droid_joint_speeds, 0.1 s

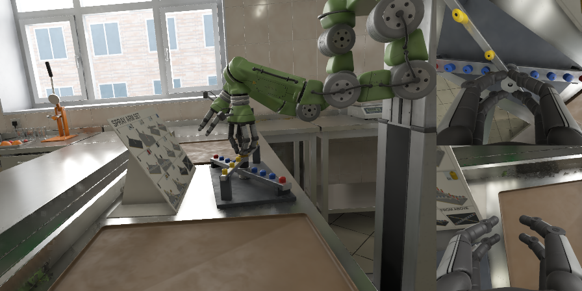R joints -2 -7 52 80 142 106 -117, 628 -199 149, 61 -6 -79, -10 -100 0, 35, tips 18 -25 147, 18 25 147, -18 26 147, -18 -25 147. L joints -16 -16 88 38 122 145 -97, 487 79 113, -1 0 -100, 57 -82 -1, 0, tips 21 4 142, 18 -11 144, -18 -8 144, -18 13 144. Torso joints 730. Base. Camera 537 1016 327, 3 -98 -20, -100 -2 -7

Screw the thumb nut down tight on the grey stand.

[0.00, 0.01, -0.01, -0.01, 0.01, -0.01, 0.00, 0.73, 0.000, 0.000, 0.000, 0.000, 0.000, 0.000, 0.000, 0.000, 0.000, 0.000, 0.000, 0.000, -0.03, 0.00, 0.04, -0.08, -0.02, -0.03, -0.23, 1.00, -0.004, 0.011, 0.002, 0.000, -0.013, 0.011, 0.000, -0.024, 0.016, 0.000, 0.021, 0.016, 0.001, 0.000, 0.000, 0.00]
